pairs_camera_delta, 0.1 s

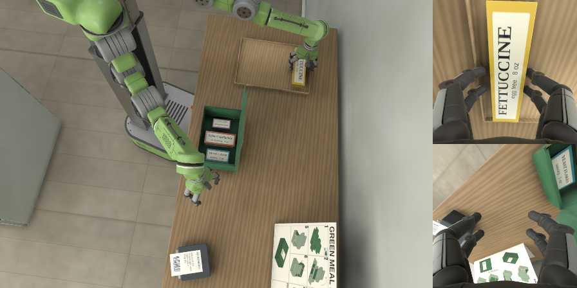R -46 167 1124, 12 44 89, 64 -72 27, 81, tips 18 -48 146, 18 49 147, -18 48 146, -18 -48 147. L 408 -379 1483, -1 34 94, -99 -15 5, 68, tips 18 42 146, 18 -42 147, -18 -42 147, -18 42 147. Base. Camera 2089, 1 -34 -94

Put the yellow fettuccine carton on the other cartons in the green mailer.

R: position x=+0 y=+0 z=+0 grip=+1 thumb thumb_x=-1 thumb_y=+0 thumb_z=+0 index index_x=+0 index_y=+0 index_z=+0 middle middle_x=+0 middle_y=+0 middle_z=+0 ring ring_x=+0 ring_y=+0 ring_z=+0 | L: position x=+0 y=+0 z=+0 grip=-10 thumb thumb_x=+0 thumb_y=-5 thumb_z=+0 index index_x=+0 index_y=+5 index_z=+0 middle middle_x=+0 middle_y=+5 middle_z=+0 ring ring_x=+0 ring_y=-5 ring_z=+0 | base forward=+0 left=+0 turn_left=+0.0
